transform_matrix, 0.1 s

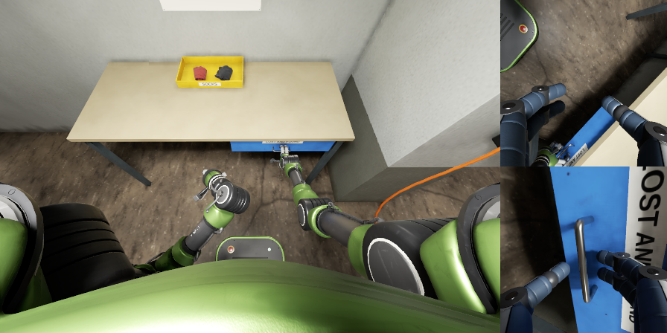R 680 -195 700, 89 0 -45, 45 0 89, 32, tips 0 -25 145, 12 24 147, -12 24 147. L 350 141 982, 26 22 -94, 72 60 34, 43, tips 0 31 145, 12 -29 147, -12 -30 147. Base. Head 0 63. Camera 96 0 1644, 45 0 -89, 0 -100 0
right matrix: -0.002 0.453 0.892 0.680 1.000 0.001 0.001 -0.195 0.000 0.892 -0.453 0.700; gripper: 0.032; thumb: 0.000 -0.025 0.145; index: 0.012 0.024 0.147; middle: -0.012 0.024 0.147
left matrix: -0.644 0.719 0.260 0.350 0.765 0.605 0.222 0.141 0.003 0.342 -0.940 0.982; gripper: 0.043; thumb: 0.000 0.031 0.145; index: 0.012 -0.029 0.147; middle: -0.012 -0.030 0.147
base: 0.000 0.000 0.000
head: 0.000 1.100

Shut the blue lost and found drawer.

right matrix: -0.002 0.452 0.892 0.679 1.000 0.001 0.002 -0.196 0.000 0.892 -0.452 0.701
left thumb: 0.000 0.031 0.146; middle: -0.012 -0.030 0.146
head: 0.001 1.099
